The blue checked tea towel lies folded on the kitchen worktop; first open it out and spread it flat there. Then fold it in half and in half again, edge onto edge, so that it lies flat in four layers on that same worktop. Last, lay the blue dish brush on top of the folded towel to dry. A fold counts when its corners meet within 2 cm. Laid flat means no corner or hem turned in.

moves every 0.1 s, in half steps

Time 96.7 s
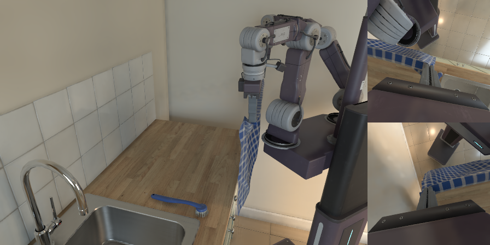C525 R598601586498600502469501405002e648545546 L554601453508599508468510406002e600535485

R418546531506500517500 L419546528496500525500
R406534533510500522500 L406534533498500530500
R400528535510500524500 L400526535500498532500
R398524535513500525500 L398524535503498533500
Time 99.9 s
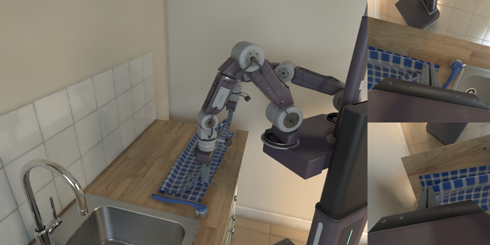C525 R563671598493599509469506405002e620584559 L519671465500600500468500405002e552548471

L504498499
hold
hold
hold
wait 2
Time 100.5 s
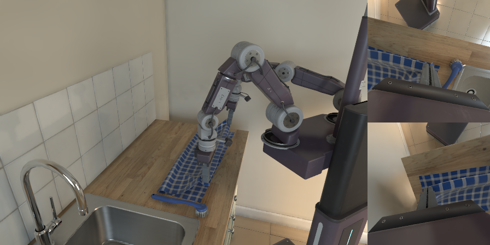C525 R563671598492599509469506405002e620584559 L519671465500600500468500405002e552548471

hold
R502496499 L502496499
R494488502501502504500 L492488503501502502500
R485476505503504508500 L477478508501504508500
R472458510505506513500 L457458515503506514500
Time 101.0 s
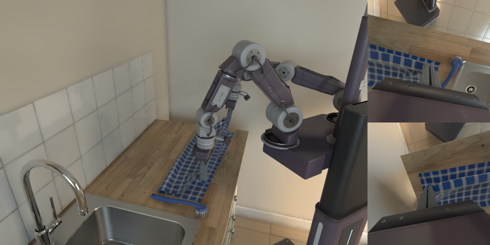C525 R561668599489599510467506406002e620584559 L515668466497600501466500406002e553547472

R458442514505506520500 L440440521506506517500
R449430518508506523500 L428432525507506521500
R447428518510504524500 L424430526509506525500
R445430517511502526500 L424430524510502528500
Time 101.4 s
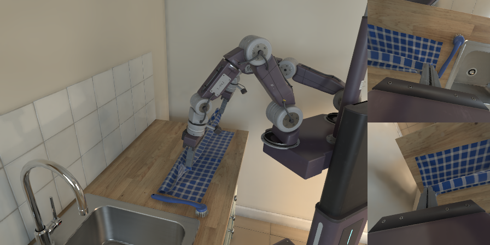C525 R550654603474595517462506408002e621580558 L500654471481598506462499407002e558544474

R445432519510500528500 L428432523511500530500
R446436521511498530500 L434436523511500532500
R447440523509498533500 L439440525512500534500
R447446523507498533500 L443444524512500534500
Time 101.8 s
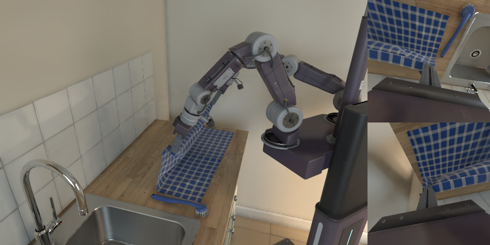C525 R537641607454586522462504408002e622577557 L485641477460591514463498407002e563541475

R445448523507498533500 L445448523512500534500
R445454523509498533500 L447454523511500532500
R448468522511500530500 L450468520510500528500
R455496518512502523500 L455496516506500517500
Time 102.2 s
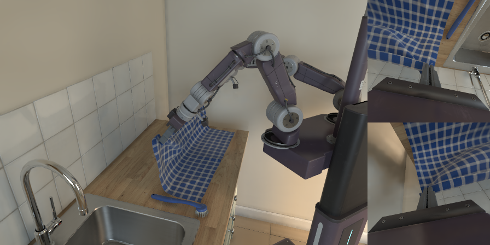C525 R526633612437573527462502407002e622578558 L474633481442579520463497407002e564540475

R461526516514502516500 L462526513505502507500
R470542511514504510500 L470542512504502499500
R481546507511504507500 L481546507501500496500
R504546499503502497500 L505542496497500492500
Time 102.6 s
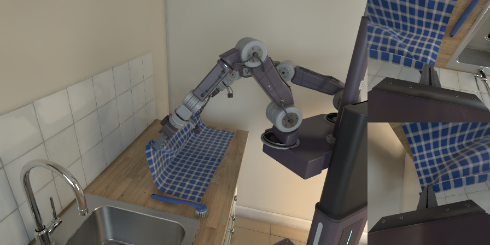C525 R520642614433566534460507409002e619584558 L468643483444580521463498407002e555545475

R528542490495500487500 L530538488495500487500
R553544482486500479500 L550542480493500481500
R565548475483498474500 L564548476490500478500
R569552474479498469500 L569552472490498476500
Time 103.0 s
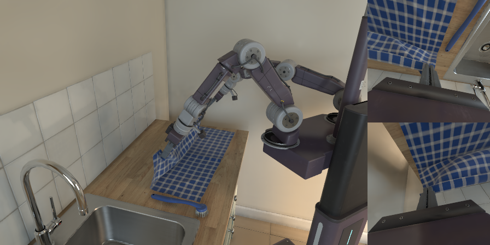C525 R530652610444579527462504408002e620583558 L478652479455588517462498407002e553547474

R569554472478498467500 L569554472489498474500
R569554472481498469500 L567554473489500474500
R569552472485500469500 L567552473488500472500
R567550474489502468500 L565550475488500470500
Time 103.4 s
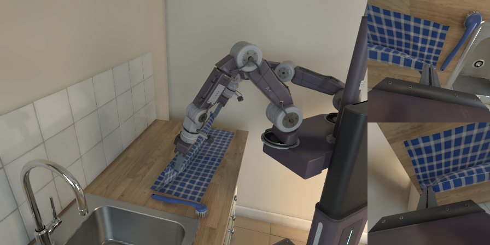C525 R542662605461590516463501407002e620584560 L490662475471595510462499407002e551548474

R563548474493502467500 L564550476489500468500
R559546475495502468500 L557546476489500468500
R553544477498502471500 L551542476488500470500
R541532484499502479500 L541532484490500476500
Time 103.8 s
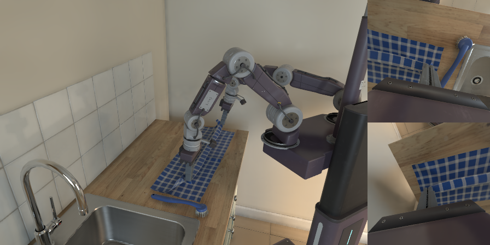C525 R553672601482597513462506408002e618589559 L502673470493600503462500407002e545553473

R530520489499500485500 L528518488494500483500
R517508494 L515506495
R508500497501500497500
hold
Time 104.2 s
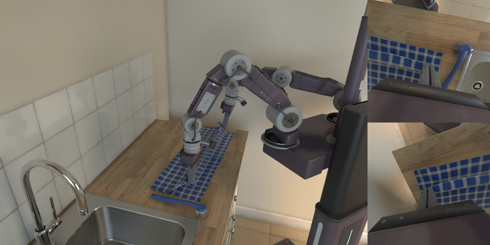C525 R557675599489598513463508408002e618590558 L505675469500600500462500407002e543556473

hold
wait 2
L504498499
R504498499
hold
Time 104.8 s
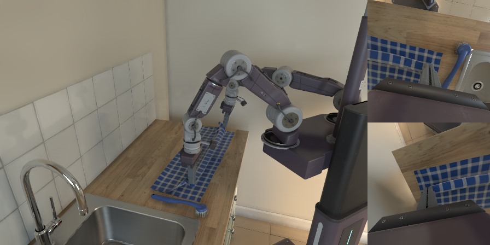C525 R557675599489598513463508408002e618590558 L505675468500600500462500407002e543556473

hold
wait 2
R509502497497500499500 L508504497
R516508492495500498500 L513508495499500498500
R530518488492502496500 L525516491499500496500
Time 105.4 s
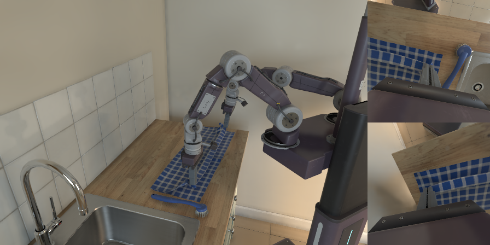C525 R559677598490599511463506407002e618590559 L507677468501600500462500407002e542556473

R540524486490502495500 L532522489498502494500
R539528484489500493500 L535526490496502495500
R532528483491500493500 L532528493
R519528483494500496500 L524526502499500496500
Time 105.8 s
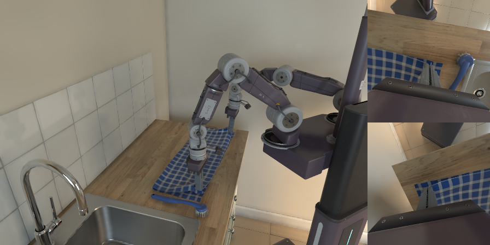C525 R566683595494600504462502407002e619590560 L513683466504600498461500408002e540558472

R509524482 L515522507499500498500
R500522483 L511522509
R499518485 L510520509
R501516491 L507516508
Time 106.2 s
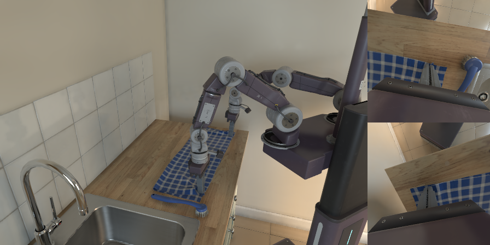C525 R566688592495600504462501407002e618591559 L515688468505600498461500408002e538561473

R502514495 L506512504
R503508497 L505508502
R503508497
R501508497 L503508501
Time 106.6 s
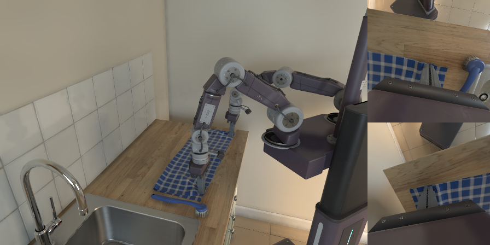C525 R566688592494600504462501407002e618592559 L515688469504600498461500408002e537562473

hold
hold
hold
R504508505500500500519 L500508494501500497518
R508508512498500501537 L497508486501500497536
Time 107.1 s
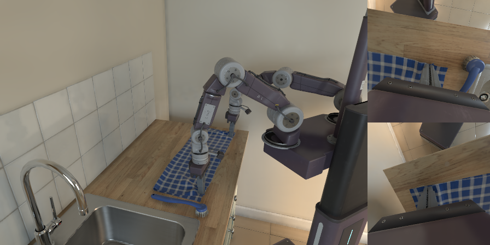C525 R566688592494600504462501407002e618592559 L515688468505600498461500408002e537562473

R512508523 L492508477500500500500
R514508527499500498521 L490506472500500500536
R514508529 L489508470
R514508529502500499497 L490508472
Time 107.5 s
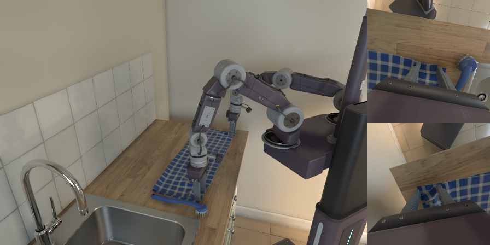C525 R568688597494600502462500407053e619594562 L513688463505600499461501408050e537563469

R511508526 L492508477
R509504520 L494504483
R506486513 L496486489
R503464508 L498464494
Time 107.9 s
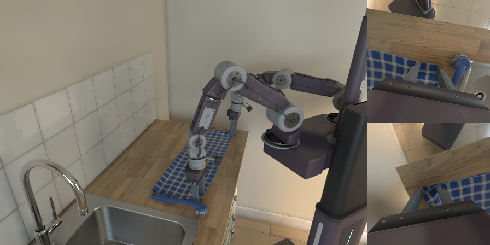C525 R569688600494600502462500407050e620594564 L512688460505600499461501408052e537563467

R501438504 L499438498
R506430500 L504428501
R506452500500500500503 L506450500
R504482499
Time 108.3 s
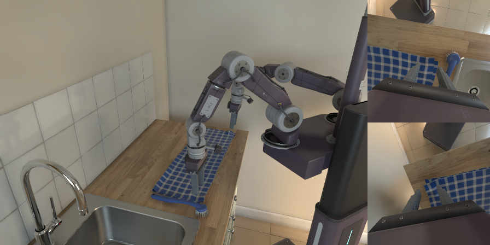C525 R570676601494600503462501407050e622586563 L511676460505600498461500408052e544555469

hold
hold
hold
R504498501
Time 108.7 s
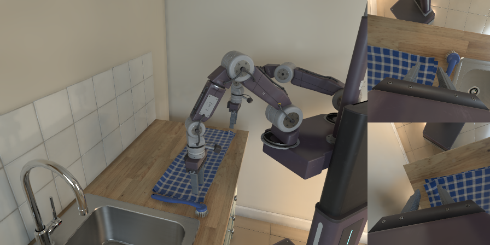C525 R569676601495600503462501407053e622587563 L511676460505600498461501408052e544555469

hold
R504498499
hold
hold
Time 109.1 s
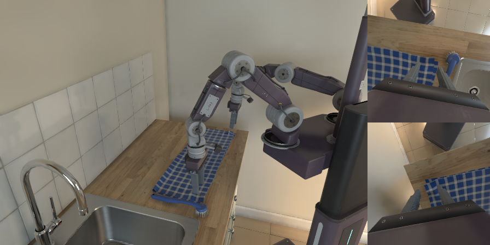C525 R569676601494600503462501407053e622587563 L511676460505600498461501408052e544555469

R504504499500500500494 L505502502
R509508495499500498478 L509508507499500498495
R514516493499500496500 L512516517
R516522490498500494484 L515522524497500499491
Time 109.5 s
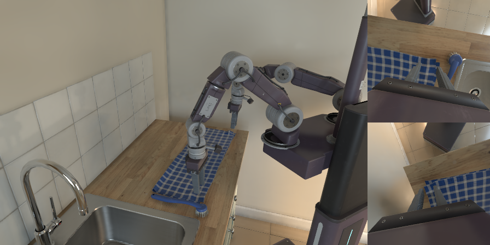C525 R571678600496600503462501407031e622587563 L512678462506600498461501408047e543556470

R517528488497500492500 L518526528497500497500
R517528488497500492485 L518528528499500496497
R516528490498500494500 L517526526499500496500
R514524491499500496500 L515522520
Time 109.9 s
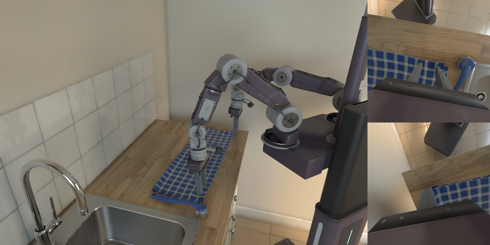C525 R573684598501600501462501407000e621591563 L515684467509600496461500408040e539559474

R513522494 L511518513499500498500
R509518495499500498500 L506514506
R504514499 L505512502
R502512499 L503510501
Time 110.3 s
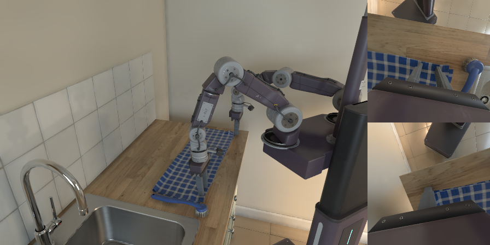C525 R575688597503600500462501407000e620593563 L517688470510599496461500408040e537562475

R502510499 L502506499
R504510499 L502502499
L502502499
hold
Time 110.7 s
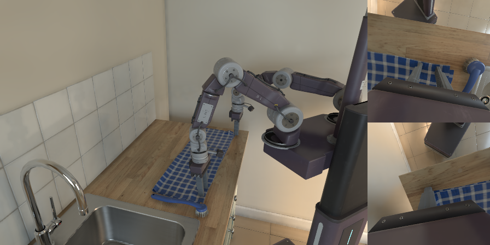C525 R575689597502600501462501407000e620594563 L517688469510599496461500408040e536562475

hold
R504510501 L501502497
R506510504 L498502494
R506510506 L498502494
R507510508 L498502494
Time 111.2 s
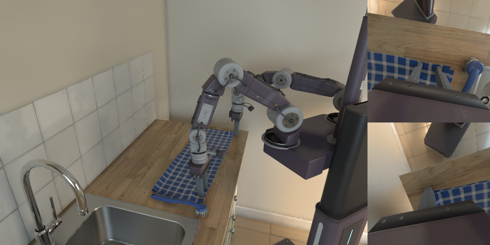C525 R575689597502600500463501407000e620594564 L517688469510599496461500408040e536563474

R507510508 L498502494
R507510508 L497502492
hold
hold
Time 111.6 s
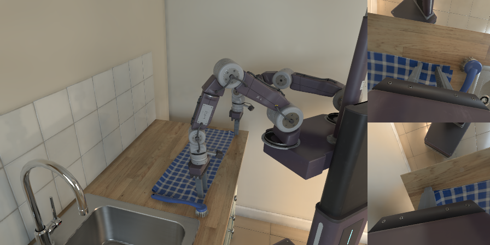C525 R575689598502600500463501407000e620595564 L516688467510599496461500408040e536563473

hold
R508510506
R509510507
R510510509
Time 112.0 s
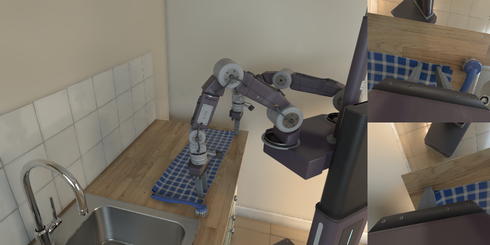C525 R575689599502600500463501407000e621595564 L516688467510599496461500408040e536563473

R510510509
R510510509
R510510509
R508510510
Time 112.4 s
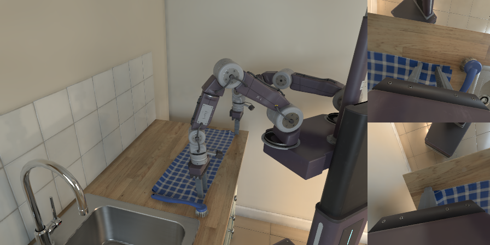C525 R576689600502600500463500407000e621595565 L516688467510599496461500408040e536563473

hold
hold
hold
R506504504 L500496500
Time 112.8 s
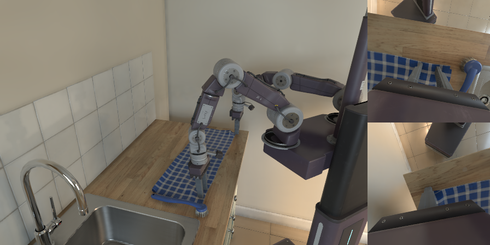C525 R576689600502600500463500407000e621596565 L516688467510599496461500408040e536563473

R506496504501502497510 L498488501500500500503
R503480503500502500509 L487474500
R499462503500500500525 L472462499501500504508
R494448500 L447458499503500508500
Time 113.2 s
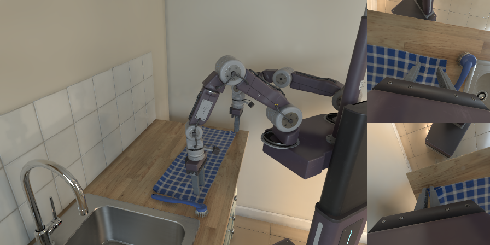C525 R575684601502600500462501407008e622593565 L511683468508600497461500408050e539560474

R489444498500500500535 L427460498503500509507
R489454498 L416462497505500509500
R491468499 L419468499505500509500
R496484499 L439476500503500508500
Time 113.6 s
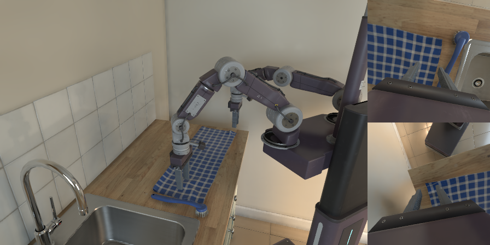C525 R573675601502600500462501407044e621592564 L494675467502600500461501408057e538561473

L462484500
L483490500501500504500
L497496499501500502503
hold
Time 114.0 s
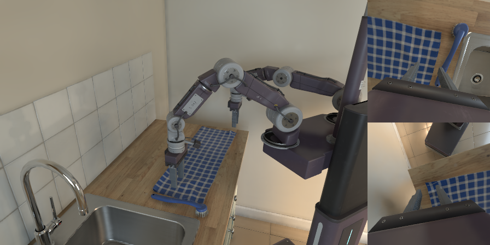C525 R573675601502600500462501407044e621592564 L490674467501600500461500408057e537562473

hold
L502498499
hold
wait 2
L504504499
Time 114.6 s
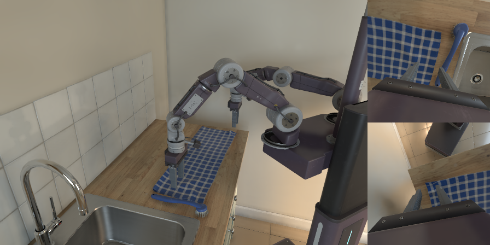C525 R573675601502600500462501407044e621592564 L490674467501600500461500408060e537562473

L504512499
L504526501502500499500
L503534501504500501500
L503540501
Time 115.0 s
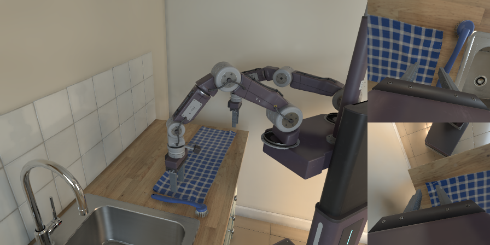C525 R573675601502600500462501407044e621592564 L490680468501600502461502408060e535565472

L503542501502500499500
L503538501502500499500
R504498499 L502530499502500499500
L504522499
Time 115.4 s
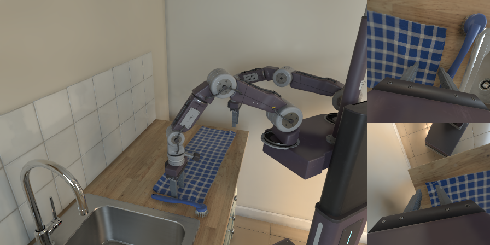C525 R573675601502600500462501407044e621592564 L490688468502600503461503408060e531571472

L504514499
L504508499
hold
hold
hold
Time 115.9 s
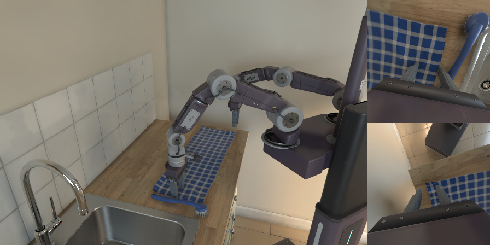C525 R573675601502600500462500407044e621592564 L490689468501600502461503408060e531572472

L504508499502500499490
L504508499502500499490
L504508499502500499490
L505508502501500497490
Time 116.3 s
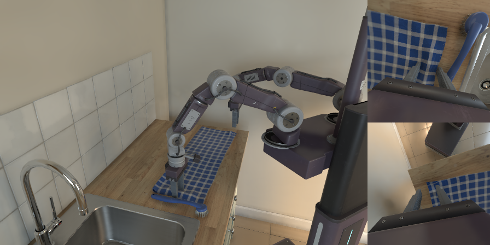C525 R573675601502600500462501407044e621592564 L490689467501600503461503408042e531572471

L505508502501500497490
L503508501500500500490
L503508501500500500490
L503508501500500500490
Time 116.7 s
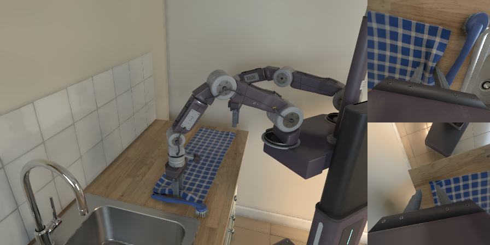C525 R573675601502600500462500407044e621592564 L491689468502600503461504408024e531572471

L502508499500500500490
L501508497500500500490
L502508499500500500490
L504508501500500500492
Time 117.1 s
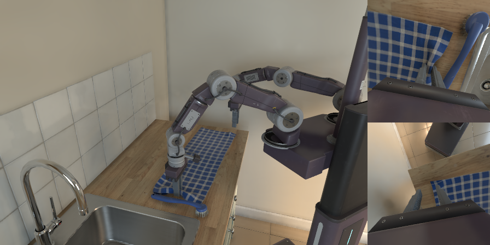C525 R573675601502600500462501407044e621592564 L490689468501600504461504408014e531573471

L504508501498500501492
L504508501498500501493
L504508499499500498493
L504508499499500498493
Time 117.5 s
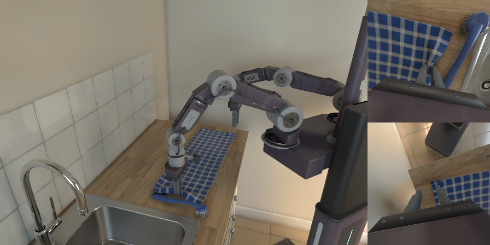C525 R573675601502600500462500407044e621592564 L490689468502600503461504408014e531572471

hold
L504508499500500500500
hold
hold
L506494506
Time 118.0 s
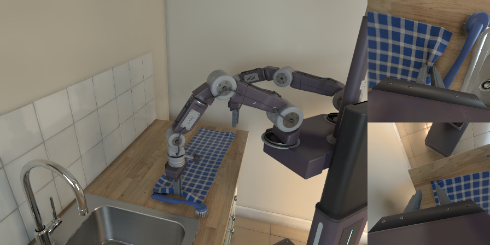C525 R573675601502600500462501407044e621592564 L490689468501600504461504408014e531572471

L509478514498500501500
L512452523496500501500
L517432530496500501500
L517436526496500501500
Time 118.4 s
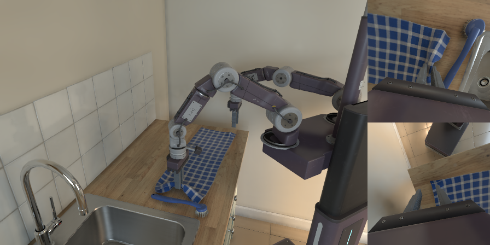C525 R572675601502600500462501407044e621592564 L492681472500600501461501408014e535565475

L513456519
L505480509
hold
hold
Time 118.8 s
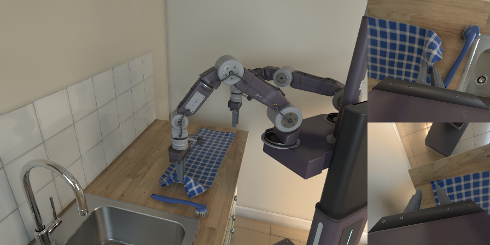C525 R573675601502600500462501407044e621592564 L493675475500600500461500408014e538561477

hold
L504496499
hold
hold
